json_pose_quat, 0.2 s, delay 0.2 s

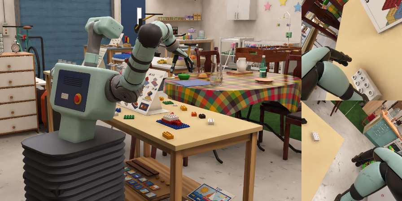R 372 -310 342, 0 0 -100, 91 -42 0, 81, tips 13 -10 103, 18 89 104, 3 90 105. L 613 606 47, 0 0 -100, -96 -27 0, 81, tips 13 11 103, 18 -89 104, 3 -90 106. Base. Camera -1006 -1324 563, 74 64 -21, 66 -75 0
{"right": {"position": [0.372, -0.310, 0.342], "rotation": [0.002, 0.843, 0.537, -0.001], "gripper": 0.081, "thumb": [0.013, -0.010, 0.103], "index": [0.018, 0.089, 0.104], "middle": [0.003, 0.090, 0.105]}, "left": {"position": [0.613, 0.606, 0.047], "rotation": [0.001, -0.797, 0.604, 0.001], "gripper": 0.081, "thumb": [0.013, 0.011, 0.103], "index": [0.018, -0.089, 0.104], "middle": [0.003, -0.090, 0.106]}, "base": [0.000, 0.000, 0.000]}

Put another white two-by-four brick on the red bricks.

{"right": {"rotation": [0.002, 0.843, 0.537, 0.000]}, "left": {"position": [0.611, 0.604, 0.048], "rotation": [-0.001, -0.797, 0.605, 0.001], "index": [0.017, -0.089, 0.104], "middle": [0.003, -0.090, 0.105]}}
